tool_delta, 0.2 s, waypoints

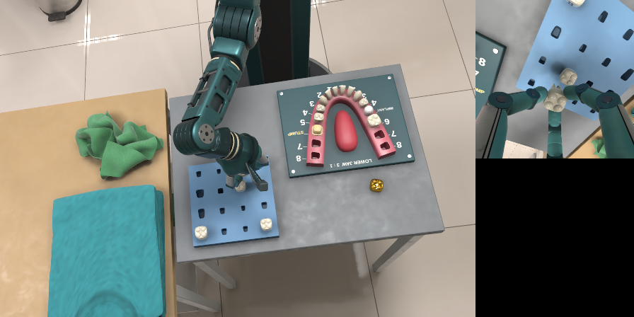R -115 1015 374, -2 100 5, -100 -2 -7, 25, tips 0 -20 152, 19 11 152, -18 10 152. Base. Camera 1110, -12 92 37, 99 12 0

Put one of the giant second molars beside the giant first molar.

R531475498496498470485t500506498i489494495m511494495 B500500500
